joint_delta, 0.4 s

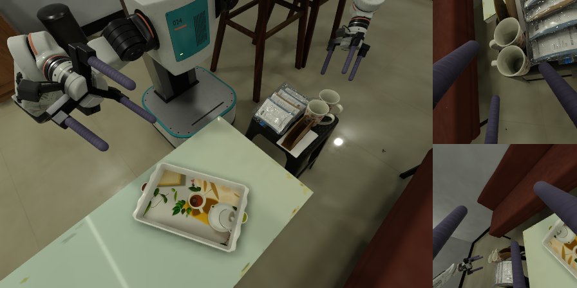R joints 144 115 77 137 67 59 8, 504 -420 465, 97 22 -12, 21 -97 -12, 116. L joints 153 34 -7 100 44 -56 56, 635 307 208, 31 -67 -68, -93 -6 -37, 105. Torso joints 304. Camera 781 -451 742, -39 33 -86, 68 73 -3

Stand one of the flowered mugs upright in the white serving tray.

L445495543500507553467500
